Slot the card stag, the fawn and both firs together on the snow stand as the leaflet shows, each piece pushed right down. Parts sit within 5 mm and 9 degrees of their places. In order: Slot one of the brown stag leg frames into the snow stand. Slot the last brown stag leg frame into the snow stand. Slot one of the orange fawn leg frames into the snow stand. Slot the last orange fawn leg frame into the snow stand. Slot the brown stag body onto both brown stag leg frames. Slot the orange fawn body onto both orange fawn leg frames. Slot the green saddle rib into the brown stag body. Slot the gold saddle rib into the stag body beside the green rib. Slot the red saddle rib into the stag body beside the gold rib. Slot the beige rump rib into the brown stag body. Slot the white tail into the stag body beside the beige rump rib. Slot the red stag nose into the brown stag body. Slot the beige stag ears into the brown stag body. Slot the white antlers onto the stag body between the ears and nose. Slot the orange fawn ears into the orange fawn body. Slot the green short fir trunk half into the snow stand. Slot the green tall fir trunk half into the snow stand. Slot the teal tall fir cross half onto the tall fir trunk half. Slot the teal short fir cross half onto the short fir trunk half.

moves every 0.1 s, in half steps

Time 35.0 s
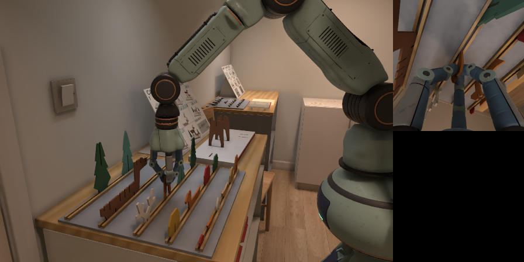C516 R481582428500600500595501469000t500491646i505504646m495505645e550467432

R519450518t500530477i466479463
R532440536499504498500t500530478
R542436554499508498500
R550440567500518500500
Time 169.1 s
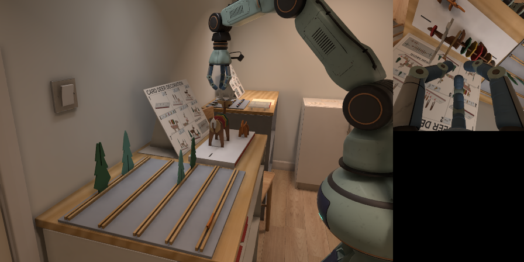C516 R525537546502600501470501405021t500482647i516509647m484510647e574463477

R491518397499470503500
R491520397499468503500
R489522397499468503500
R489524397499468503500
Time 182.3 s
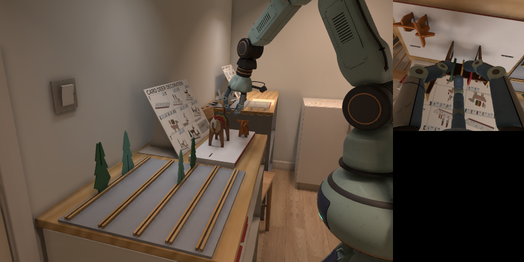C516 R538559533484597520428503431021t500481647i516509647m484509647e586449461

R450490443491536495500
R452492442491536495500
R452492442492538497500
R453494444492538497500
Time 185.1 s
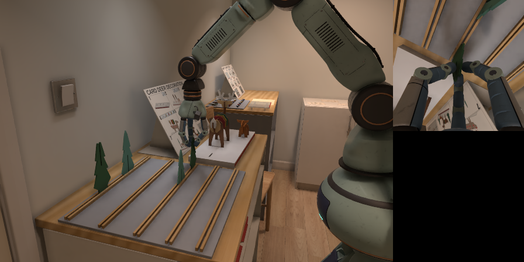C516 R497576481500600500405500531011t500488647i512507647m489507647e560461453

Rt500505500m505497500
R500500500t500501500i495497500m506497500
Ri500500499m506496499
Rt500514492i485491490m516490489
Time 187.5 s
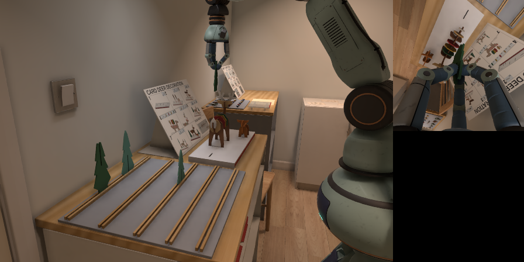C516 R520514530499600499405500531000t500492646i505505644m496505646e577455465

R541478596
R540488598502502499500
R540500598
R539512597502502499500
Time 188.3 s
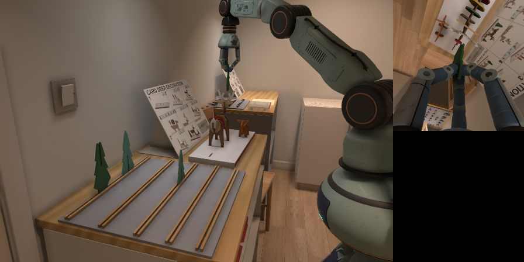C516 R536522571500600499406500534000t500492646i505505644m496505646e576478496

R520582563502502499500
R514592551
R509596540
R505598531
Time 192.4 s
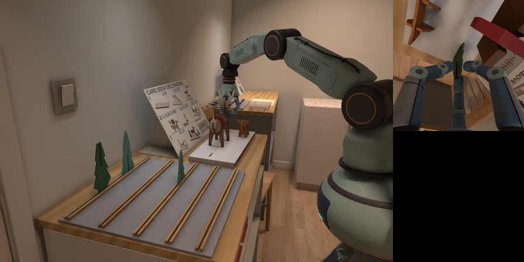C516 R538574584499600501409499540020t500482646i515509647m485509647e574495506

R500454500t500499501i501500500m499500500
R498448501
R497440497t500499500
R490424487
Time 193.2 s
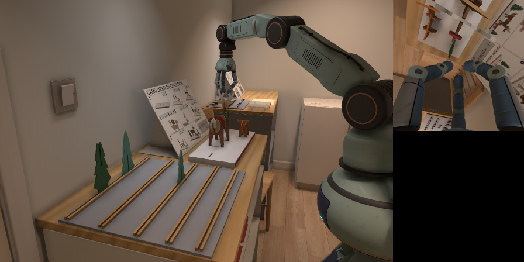C516 R531543576499600502409499540022t500481646i516509647m484509647e573485499

R448438429
R446452423499498503500
R441462421500496504500
R439470418500498504500
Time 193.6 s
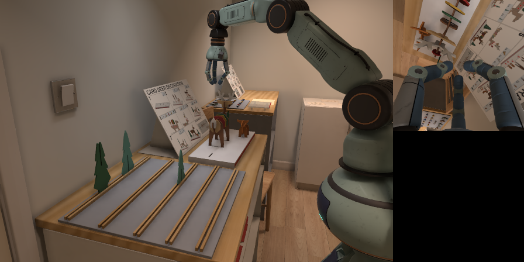C516 R519532559497600503408496539022t500481646i516509647m484509647e571473487

R438476416500498504500
R437482414502498504500
R437488414502498504500
R437492412501498506500
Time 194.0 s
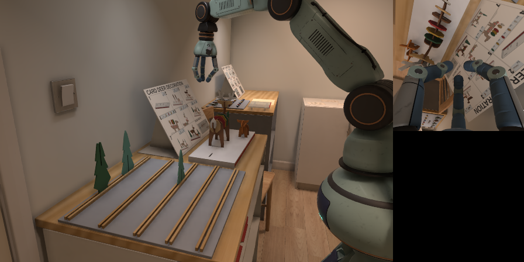C516 R505528541494600504408493538022t500481646i516509647m484509647e568466475

R437496414501498506500
R437500414500498504500
R437504414500498504500
R437506414500498504500
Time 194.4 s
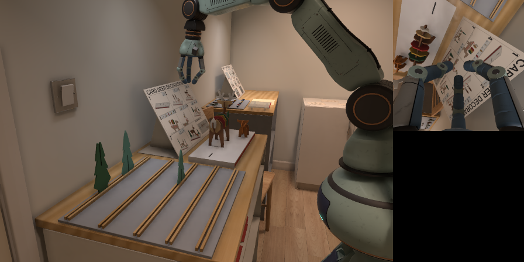C516 R491528522490599505408489537022t500481646i516509647m484509647e565462466

R438508411500498504500
R439510413501496506500
R437512414
R437514414502498504500
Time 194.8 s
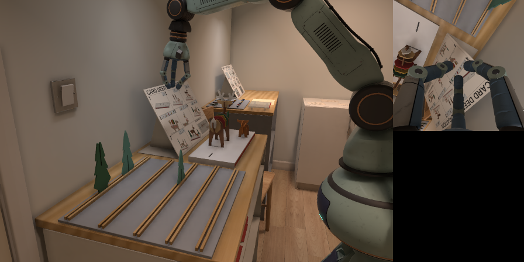C516 R478530503487599505407486535022t500481646i516509647m484509647e561462458

R437518414501498506500
R440518415501498506500
R443520416501498506500
R439522413501498506500
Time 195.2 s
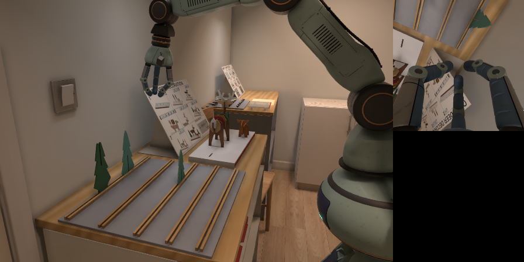C516 R464534484483598507407482533022t500481646i516509647m484509647e555464451

R440524415500498504500
R439526413500498504500
R440528415502498504500
R442530414502496505500
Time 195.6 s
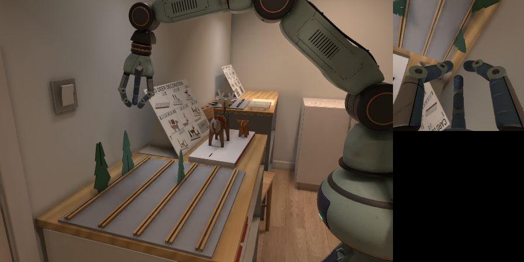C516 R451539465481598507407480532022t500481646i516509647m484509647e547471445

R442532414501496506500
R443534418
R444538420
R452538427499500503500
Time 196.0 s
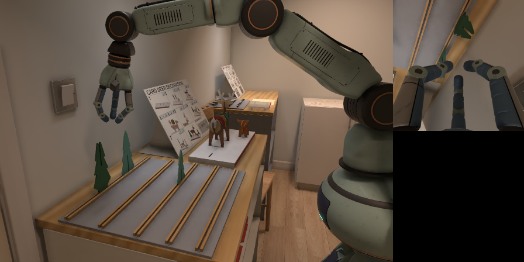C516 R438547447479597507407477530022t500481646i516509647m484509647e537482437

R461536438
R476530460
R488526477
R495514489
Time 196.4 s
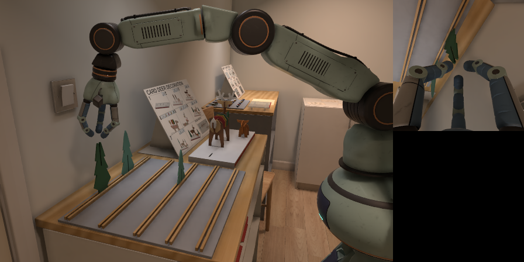C516 R432554437478597507408477531022t500481646i516509647m484509647e532491432

hold
R500500500
hold
R498502501
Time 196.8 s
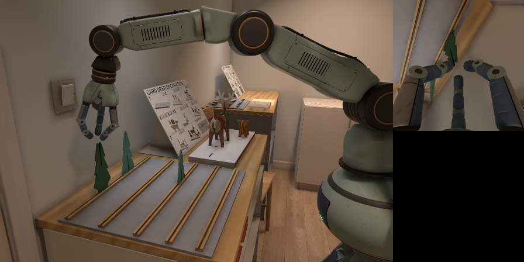C516 R432554437478597507408476531022t500481646i516509647m484509647e532491432

R499508503
R498518505501498502500
R498526505
R500530504
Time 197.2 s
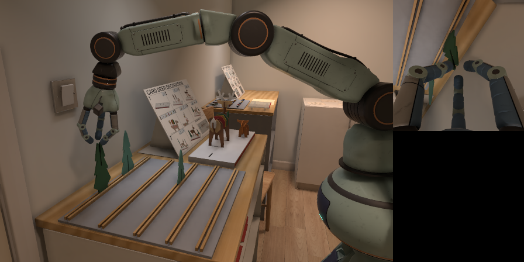C516 R431559438477597507408476530022t500481646i516509647m484509647e532491433

R501536502
R500536500t500505500i495497500m505497500
R500534500
R500524500i495497500m505497500
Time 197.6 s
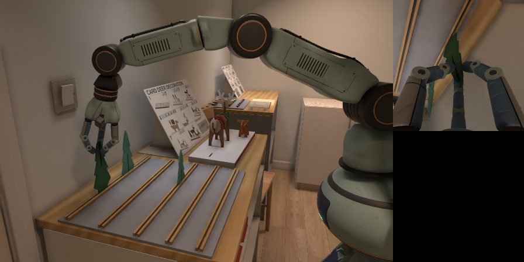C516 R431566438477597507408476530013t500485646i512507647m487507647e531492433

R500512500t500505500i495497499m505497499
Ri495497500m505497500
Rt500505500i495497500m505497500
Rt500499500i495497500m505497500
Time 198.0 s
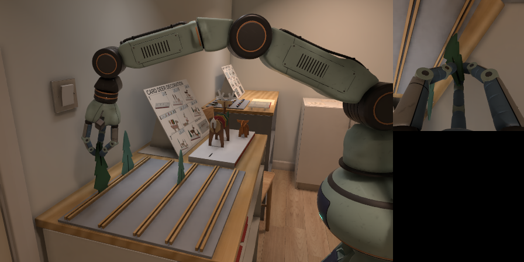C516 R431567438477597507408476530006t500488647i508506648m492506648e531493433

R500502500t500502499i498498498m502498498
Rt500514492i484490488m516490488
Rt500526484i471483474m529483474
Rt500532476i464479462m536479462
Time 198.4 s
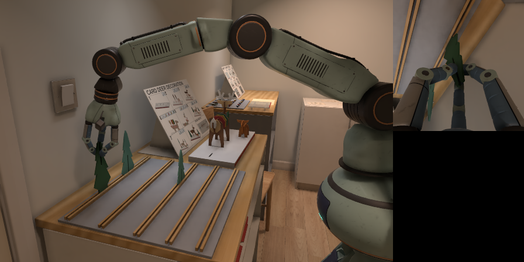C516 R431567438477597507408476530000t500490646i505505646m495505646e531493433

R500492500t500531478i465479464m535479464
R500478500
R504468505t500529479
R517468514
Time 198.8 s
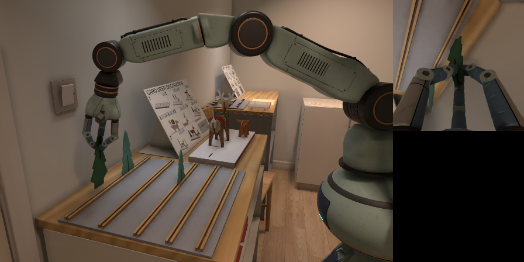C516 R432563438477597507408476530000t500491645i505505645m495505645e532491433

R535468528
R553470544501502497500i466479464
R567476556499502494500
R576480562497502493500
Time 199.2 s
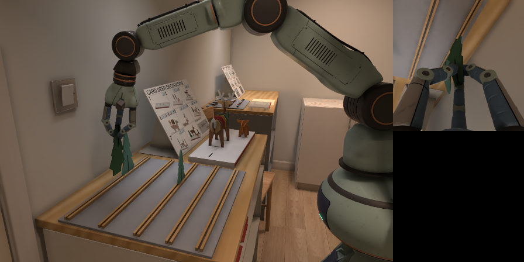C516 R445557449479597507407478531000t500491645i505504645m495505645e540478437

R580484567498502495500
R580488567499502494500
R582490566499502492500
R582492566499502492500
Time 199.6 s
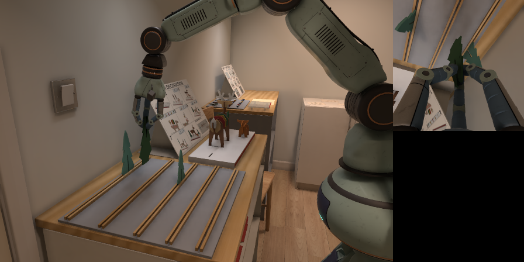C516 R463554463483598506407482532000t500491645i505504645m495505645e552465443

R580496567499502492500
R580496567499502492500
R580498567497502493500
R580500567497502493500
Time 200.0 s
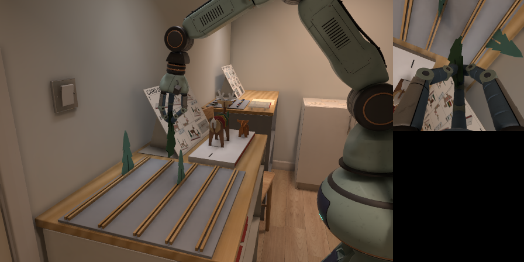C516 R481554478487599504407487534000t500491645i505504645m495505645e562458448

R581502569499500492500
R580504567499500494500
R582508566499502494500
R582510566499502492500
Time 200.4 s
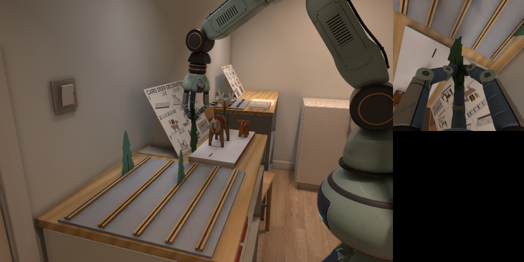C516 R500555492491600503407491534000t500491645i505504645m495505645e571454452

R574514561499502494500
R563520553500502496500
R548522540
R530522524
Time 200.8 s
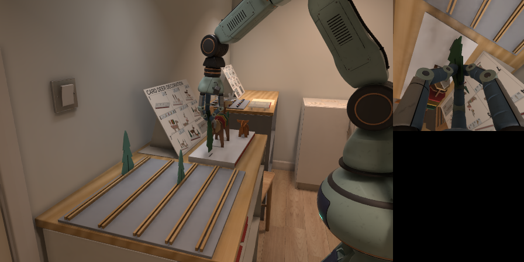C516 R512560503494600502407493535000t500491645i505504645m495505645e575453456

R515518513501500497500
hold
hold
hold
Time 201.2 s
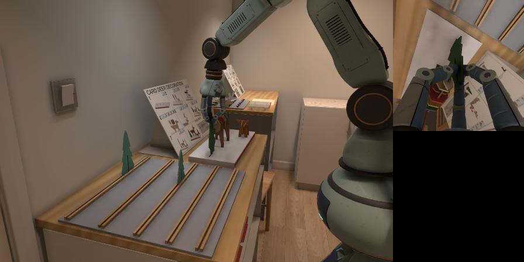C516 R513561504495600502407494535000t500491645i505504645m495505645e574453457

R502506499502502505500
R504512498503504512500
R502514499
R500514500
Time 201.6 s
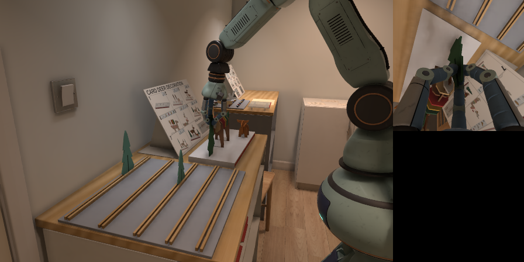C516 R514564504490599504408489537000t500491645i505504645m495505645e575453457

R499516498
R500516500
R500516500501500502500
R500516500
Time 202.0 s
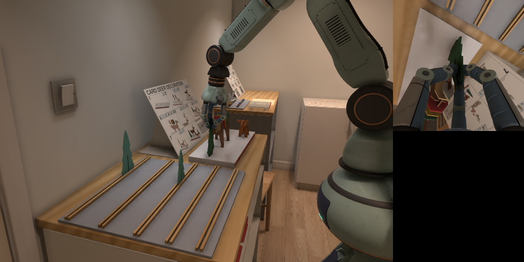C516 R514567504489599504408488537000t500491645i505504645m495505645e574453458

R500510500
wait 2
Rt500523485i473483475m528483475
Rt500508495i489493493m511493493
Rt500499500i501500500m499500500
Rt500497500i502502500m497502500
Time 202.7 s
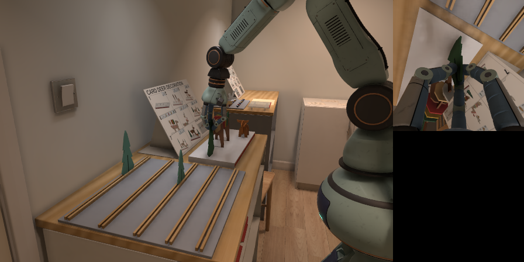C516 R514568504489599504408488537003t500489646i506505646m494505646e574454458

Rt500496500i504502500m496502500
Rt500493500i507503500m493503500
Rt500492501i507503501m493503501
Rt500497501i506502501
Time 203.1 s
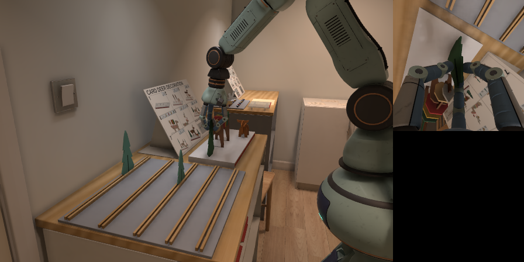C516 R514568504489599504408488537017t500481646i513508646m487508646e574454458

hold
Rm498500500
hold
hold
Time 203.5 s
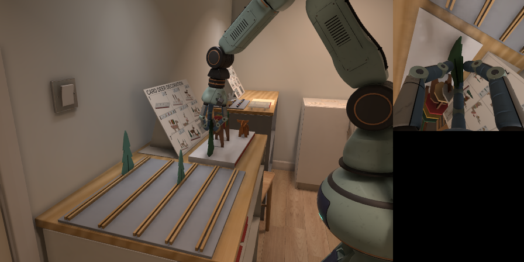C516 R514568504489599504408488537020t500482647i515509647m485509646e574454458

R500486500
R500470500
R500460500
R500456500t500499500i501500500
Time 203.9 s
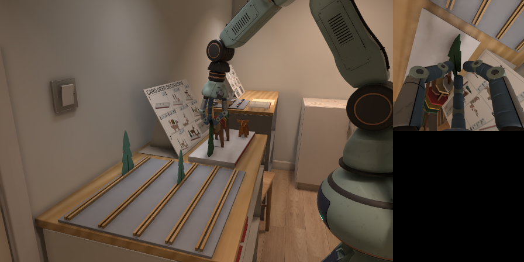C516 R514561504489599504408488537020t500482647i515509647m484509646e576452456

R495454498
R486456493
R463462481
R439468471500498500500
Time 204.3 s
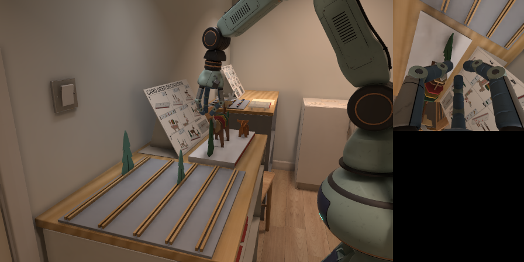C516 R508552501489599504408488537021t500481647i516509647m484509646e578450454

R419476462501498502500
R406480457502498504500
R403486454500496504500
R403490454
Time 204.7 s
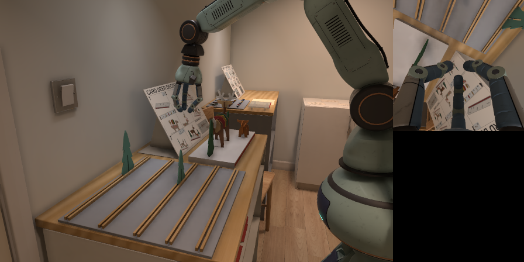C516 R488548491487599505407486534021t500481647i516509647m484509646e569455453

R403494456502498504500
R403496454502498504500
R403500454500496504500
R403504454500496504500
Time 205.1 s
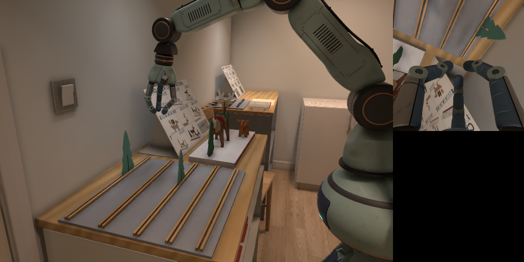C516 R466547481486599505407485532021t500481647i516509647m484509646e556464452

R403510456501498506500
R405514455501498506500
R418518460502498504500
R431524468
